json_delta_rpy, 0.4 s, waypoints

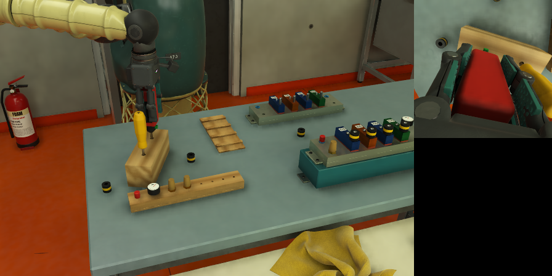R 678 -178 158, -1 0 -100, 89 -45 -1, 42. Base. Camera 1681 -320 677, -82 25 -52, 30 95 -2

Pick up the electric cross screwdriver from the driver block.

{"arm": {"position": {"x": 0.5, "y": 0.1, "z": 38.7}, "grip": 0.28}}
